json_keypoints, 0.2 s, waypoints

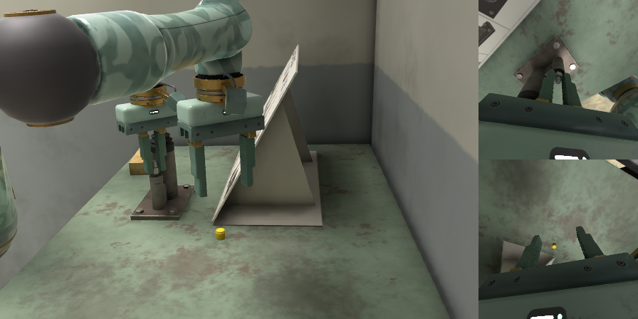R 362 -425 146, -1 0 -100, -99 13 1, 62. L 383 -157 99, 0 0 -100, -100 6 0, 15. Base. Camera -6 -985 400, 55 78 -31, 81 -59 -5
{"right": {"points": [363.2, -425.2, 265.7, 402.6, -430.4, 145.2, 321.0, -419.6, 146.2]}, "left": {"points": [383.3, -156.9, 218.7, 365.5, -155.8, 98.7, 400.7, -158.0, 98.6]}, "base": [0.0, 0.0, 0.000]}

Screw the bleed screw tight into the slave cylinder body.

{"right": {"points": [363.2, -424.9, 265.8, 402.7, -430.2, 145.4, 321.0, -419.4, 146.3]}, "left": {"points": [382.9, -156.8, 218.7, 369.8, -148.1, 98.7, 395.4, -165.3, 98.6]}, "base": [0.0, 0.1, 0.000]}
